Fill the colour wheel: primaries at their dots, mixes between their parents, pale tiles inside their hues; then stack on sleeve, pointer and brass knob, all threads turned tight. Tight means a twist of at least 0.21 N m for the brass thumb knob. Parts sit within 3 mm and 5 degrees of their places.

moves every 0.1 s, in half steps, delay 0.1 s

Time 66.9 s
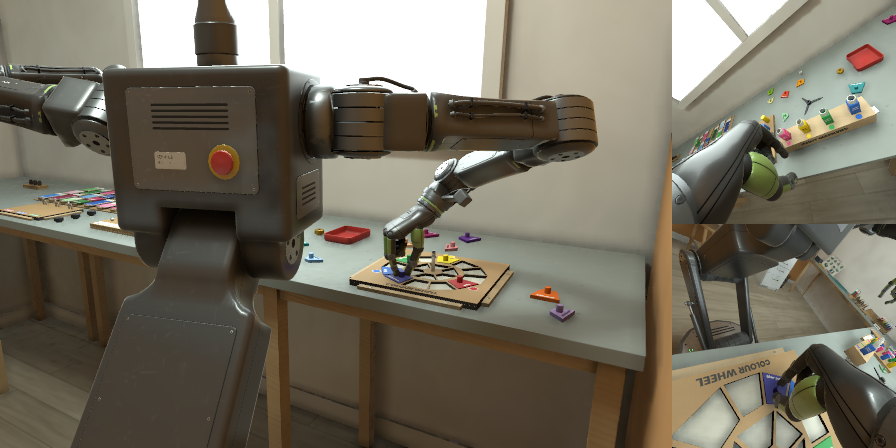C514 R533588500495600497401495485002t515533624i516556626m507544567r490542560l479540554e588512448 L396540549500600500473500404013t515473624i515434626m506457574r490460566l479461559e327494479

hold
hold
R502502499
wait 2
R500502500499498498500t501503500m500500501l500500501
Rt500501500i500499500l500500501
R502500499500498500500t500499500i500501500m500500499l500500499
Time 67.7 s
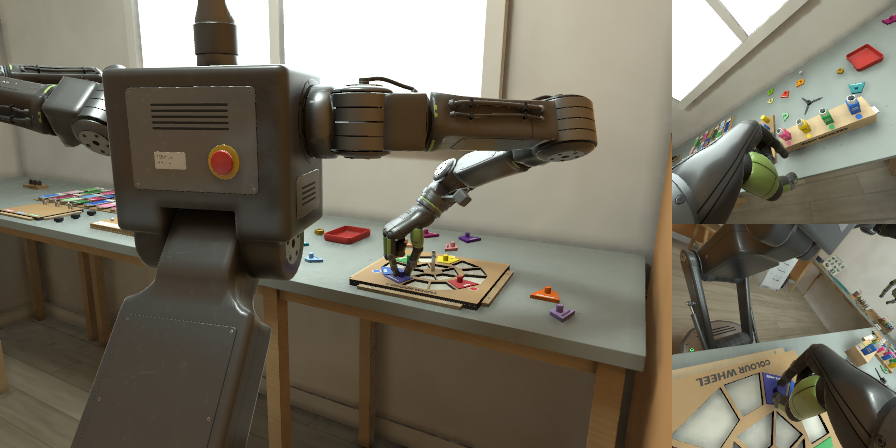C514 R533588500496600496401495484001t515533624i516556626m507544567r490542560l479540554e588512448 L396540549500600500473500404013t515473624i515434626m506457574r490460566l479461559e327494479

R500496500t500497500i500503500m500500499l500500499
R494476506500506500500t500495500i500505500
R485452518500516500500
R465446542500534500500t500499500i499505500m500500502r500500502l500500502e500480512
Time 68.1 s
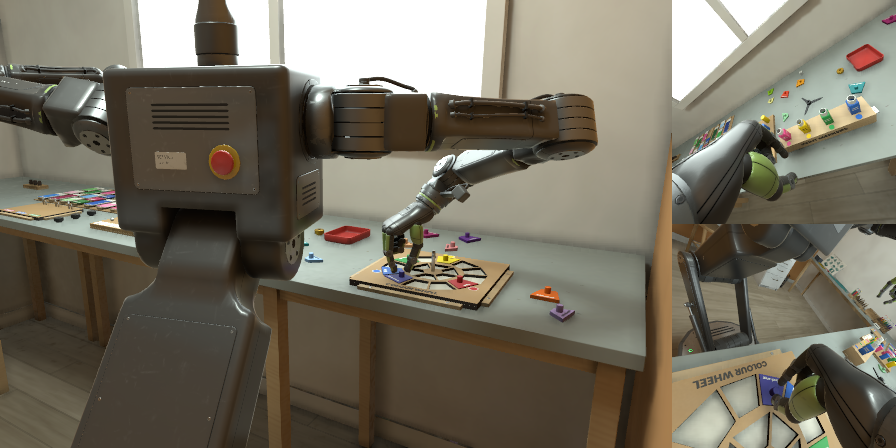C514 R533584502496600496401495487007t515530624i516560626m507544567r490542560l478540554e588511448 L396540549500600500473500404013t515473624i515434626m506457574r490460566l479461559e327494479

R446454565502550499500t500499500i499505499m500500505r500500503l500500503e495476526
R429472584502562499500t500499500m500500505r500500503l500500503
R424490592502568499500m499500505
R430498586502564499500m499500502r500500502l500500502e477470574
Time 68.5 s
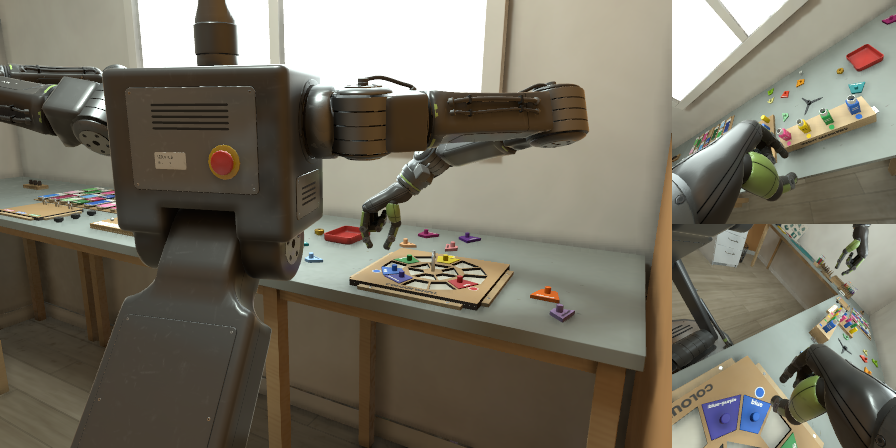C514 R520577517496600498403497525011t515528624i515566625m507544572r490542563l478540557e587507454 L396540549500600500473500404013t515473624i515434626m506457574r490460566l479461559e327494479

R442498570502552499500m500500502e471458573
R448498561502546499500m500500501e466462572
R450498558502546499500r500499501l501500501e468484563
R450498560502546499500e469512561
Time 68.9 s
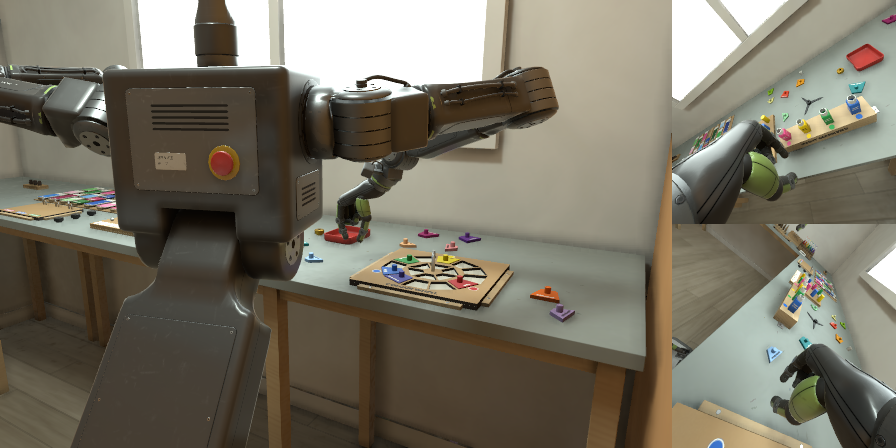C514 R508577532497600499420499560012t515528624i515566625m506544574r490541564l478540558e581500470 L396540549500600500473500404013t515473624i515434626m506457574r490460566l479461559e327494480

R449500563502546499500r500499501l501499501e469542558
R445500568502550499500e462560565
R433500582502562499500e435558583 Le500496500
R423498597502574499500e404544601
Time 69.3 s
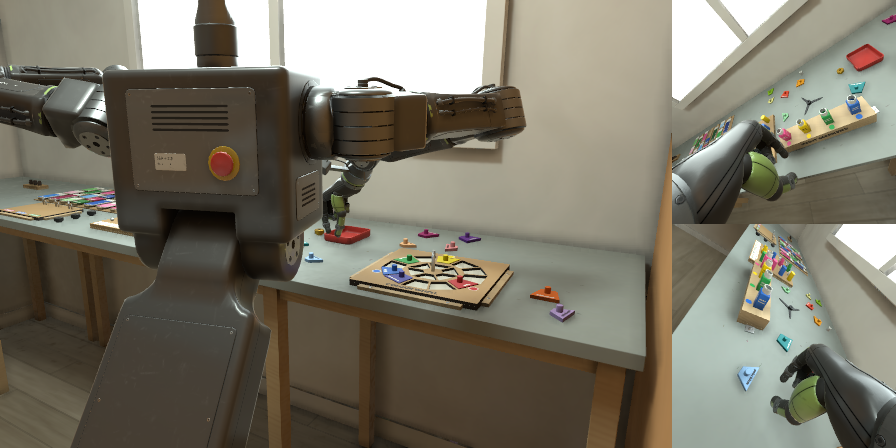C514 R496577546498600500447499585012t515528624i515566625m506544574r490540566l479539559e573507483 L396540549500600500473500404013t515473624i515434626m506457574r490460566l479461559e327494480

R420500599501574497500e384530602
R424498595501570497500e374522589
R437500577501560497500e382516568
R452506559502548499500e400512548
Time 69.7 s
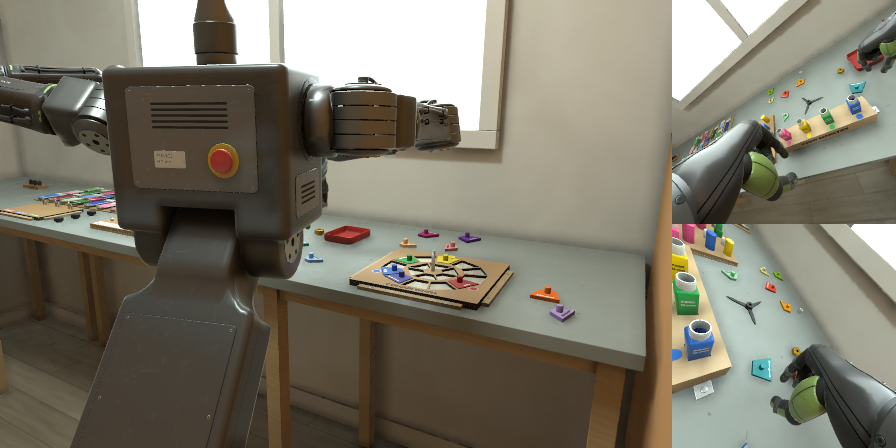C514 R479577567500600500496500600012t515528624i515566625m506544574r490540566l479539559e550514504 L395540549500600500473500404013t515473624i515434626m506457574r490460566l479461559e327493480

R468522540500534500500 Le500504500
R479528524500522500500
R493524511
R499518503502504499500
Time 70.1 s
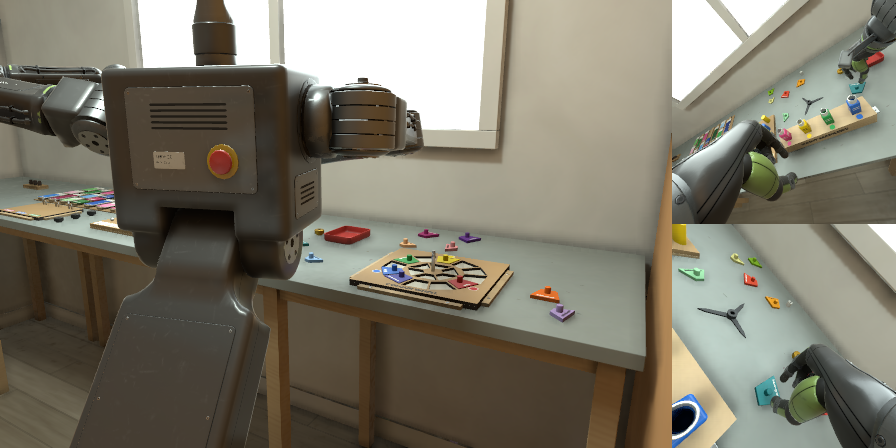C514 R472582576500600499519501598012t515528624i515566625m506544574r490540566l479539559e533517511 L395540549500600500473500404013t515473624i515434626m506457574r490460566l479461559e327494480

hold
R501498497500500500500
hold
hold
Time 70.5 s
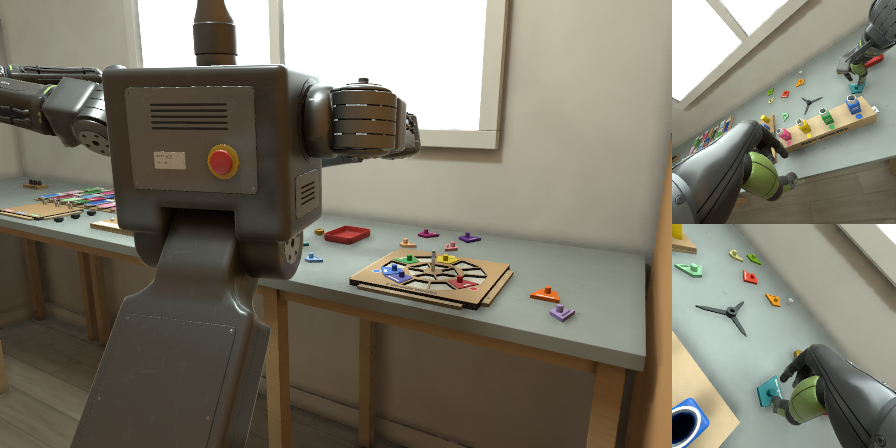C514 R472583576500600499520501598012t515528624i515566625m506544574r490540566l479539559e532518511 L396540549500600500472500404013t515473624i515434626m506457574r490460566l479461559e327494480

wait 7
R503508498
R504518495503502501500
R504526495
R502526496t500504500i500496500
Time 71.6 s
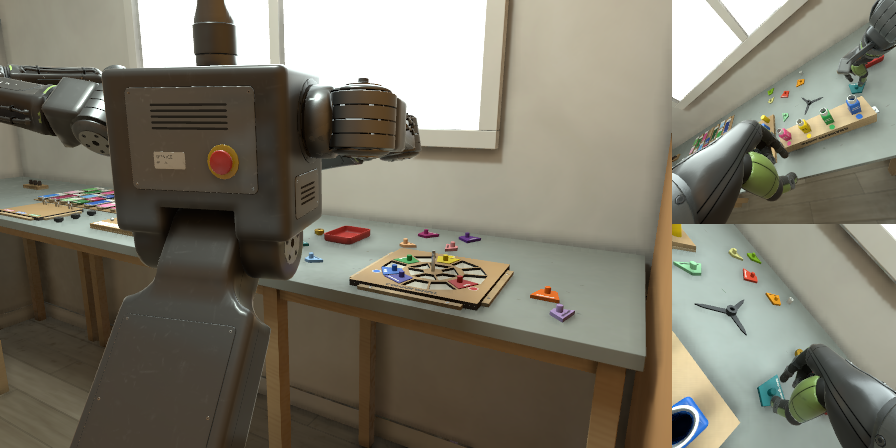C514 R472585576500600500520500598012t515528624i515566625m506544574r490540566l479539559e532520511 L395540549500600500473500404013t515473624i515434626m506457574r490460566l479461559e327494480

R502518499
R501510497t500504500i500496500
Rt500503500i501495500
R501500497t500503500
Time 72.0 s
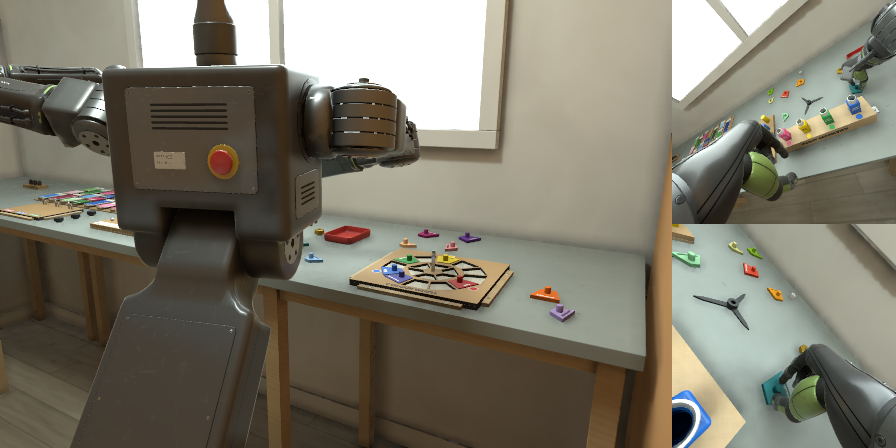C514 R473590576500600500520500598006t515532624i515563625m506544574r490540566l479539559e531522511 L396540549500600500473500404013t515473624i515434626m506457574r490460566l479461559e327494480

Rt500503500i501495500
Rt500504500i500495500
Ri500499500
Rt500503499i500496498
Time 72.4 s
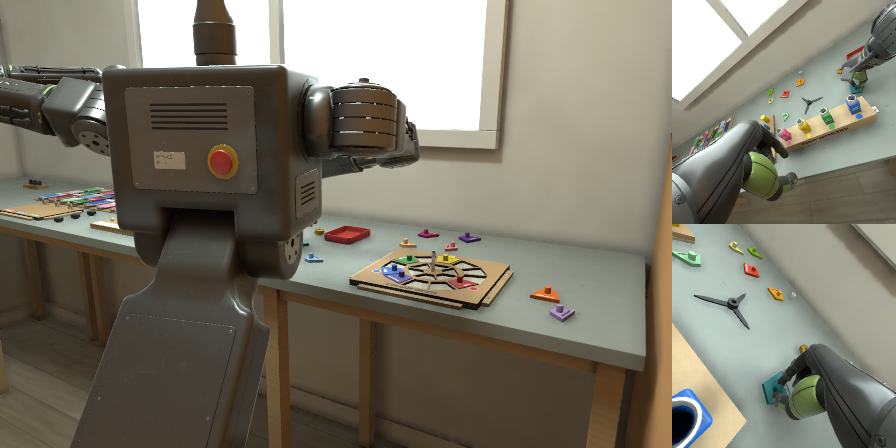C514 R473590576500600501520499598001t515534624i516558626m506544574r490540566l479539559e531522511 L396540549500600500473500404013t515473624i515434626m506457574r490460566l479461559e327494480

R501494497t500507498i501492497m500500497r500500498l500500498
R508470493500494500500t500506498r500500497
R517446485500486500500t500503499i500496499m500500497l500500497
R539440467502466499500i500497499m500500497r500500497
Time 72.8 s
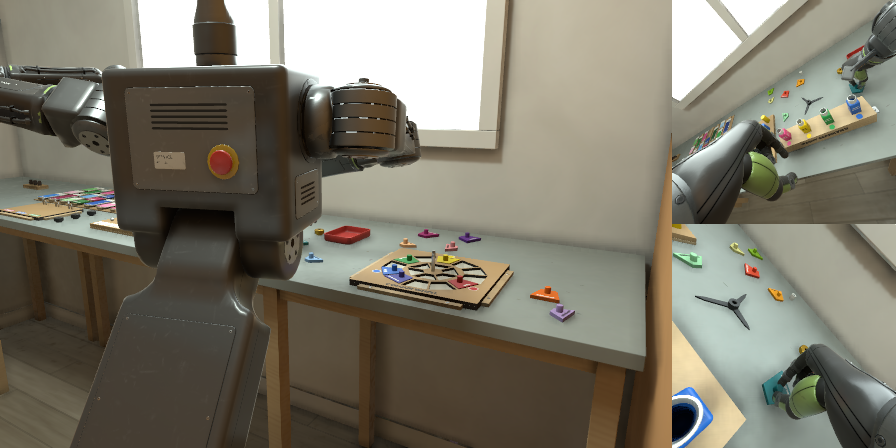C514 R473588575500600500519500598001t515535624i516557625m506544572r490540564l479539558e533521511 L395540549500600500473500404013t515473624i515434626m506457574r490460566l479461559e327494480

R558448449502448499500m500500497l500501498e604456459
R575468434502432499500r499501498e619460438
R581488426502424499500t501505499i501496499m500500498l500501499
R581496428502426499500t501506498r500501499l500500499
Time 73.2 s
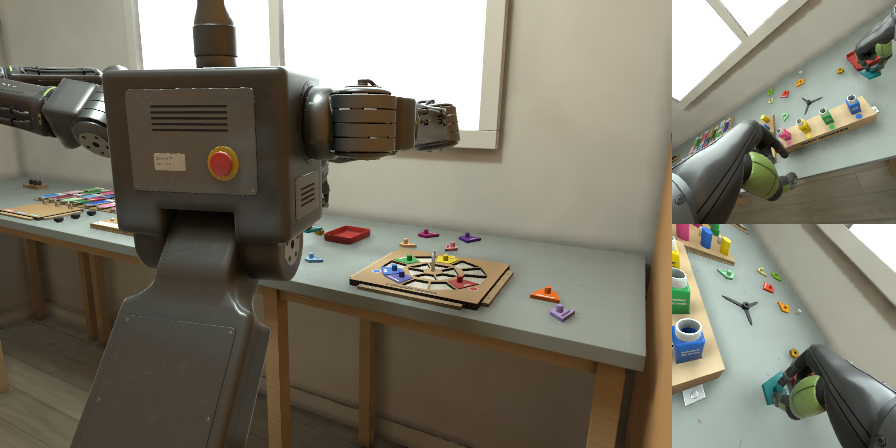C514 R484578566501600502484498599001t515534624i516557625m506544569r490540561l479540555e553513502 L396540549500600500472500404013t515473624i515434626m506457574r490460566l479461559e327494480

R574500433502430499500i501494498m500500498r500501498l500500498e580464424 Le501500502
R566498439502436499500t501507498i501493498m500500497r500501498l500501498e561460434 Le500498500
R562498447501442502500i501492497r500501498
R557500452501446502500m500500497r500501498l500501498
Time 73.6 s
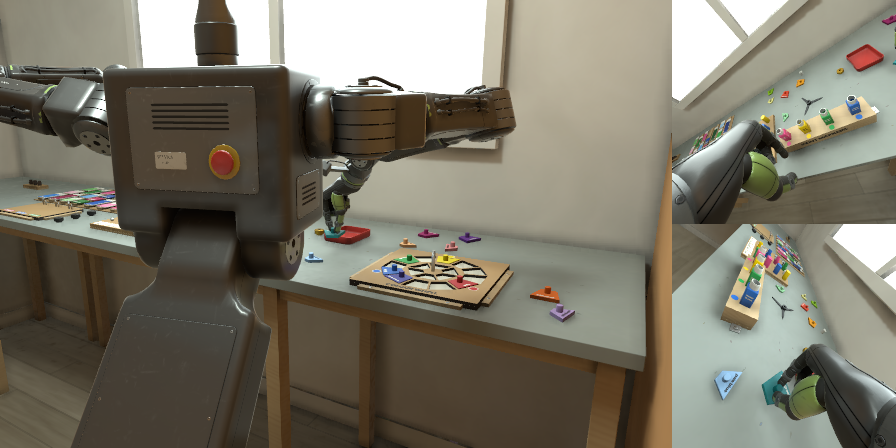C514 R500577552500600504437497578001t515535624i516557625m506544566r490542559l478541553e571506486 L396540549500600500473500404013t515473624i515434626m506457574r490460566l479461559e327494480

R559500451501448502500t500508498m500501498r500501498e539534440
R562500447501444502500i501493498m500501498e537560434
R566500442503440501500e529558439
R571500439503436501500
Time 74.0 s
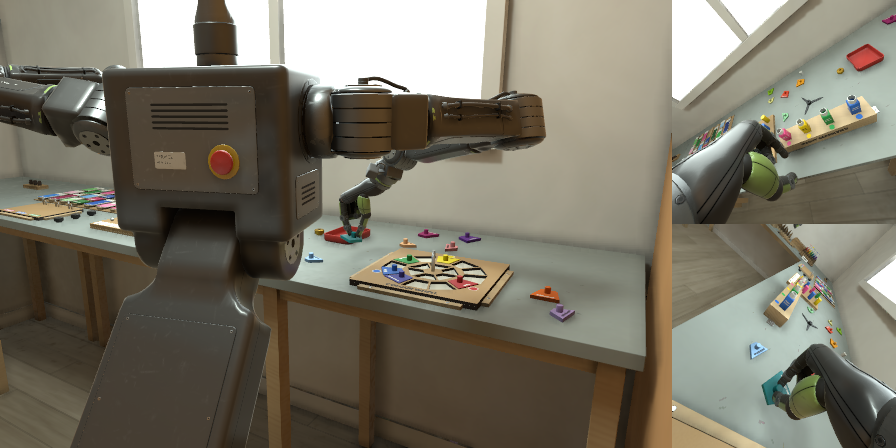C514 R512577541497600504412496546001t515535624i516557625m506545563r490543557l478542551e580512472 L396540549500600500473500404013t515473624i515434626m506457574r490460566l479461559e327494480

R577500433501430502500
R571498439501432502500
R560502448500442500500
R545516462500458500500
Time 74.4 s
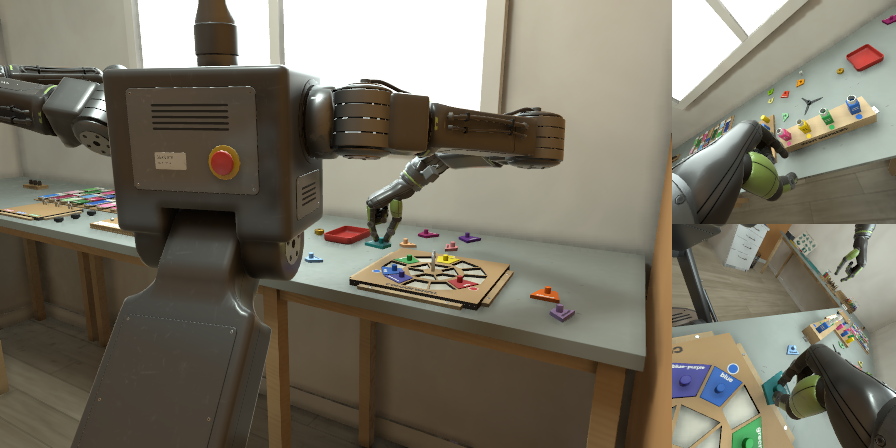C514 R527577528493600505400493499001t515535624i516557625m506545563r490543557l478542551e584517463 L396540549500600500473500404013t515473624i515434626m506457574r490460566l479461559e327494480

R530532473498472501500
R519530484497484499500t501507498i501494498r500500499
R508520493499492498500t501504499i501496499m500499501r499500500
R501510497m500499503r500499502l501499501
